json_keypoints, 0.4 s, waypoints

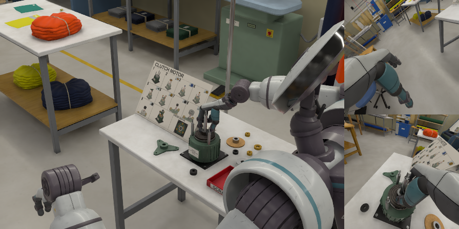R 791 -390 898, -1 34 -94, 100 0 -2, 13, tips 22 35 153, 24 80 154, 9 55 79. L 634 436 1001, 0 0 -100, -100 0 0, 119, tips 21 13 152, 30 -130 154, 6 -130 154. Base. Camera -319 856 1924, 63 -60 -49, -69 -73 0
{"right": {"points": [793.1, -430.0, 1011.1, 775.1, -389.5, 898.4, 807.7, -389.6, 897.8], "thumb": [22.3, 34.5, 153.1], "index": [23.7, 80.2, 154.5], "middle": [9.0, 54.9, 79.5]}, "left": {"points": [634.5, 436.2, 1121.1, 564.9, 436.1, 1001.1, 703.9, 436.1, 1001.1], "thumb": [21.4, 13.5, 151.9], "index": [29.9, -129.6, 153.6], "middle": [5.8, -130.1, 154.5]}, "base": [0.0, 0.0, 0.000]}

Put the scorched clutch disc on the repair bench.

{"right": {"points": [793.1, -430.2, 1046.8, 781.7, -389.7, 933.9, 801.9, -389.8, 933.7], "thumb": [23.0, 50.5, 148.8], "index": [26.1, 63.4, 149.5], "middle": [9.0, 54.9, 79.4]}, "left": {"points": [634.9, 436.0, 1121.0, 565.3, 436.0, 1001.0, 704.3, 436.0, 1000.9]}, "base": [-0.1, -0.1, 0.000]}
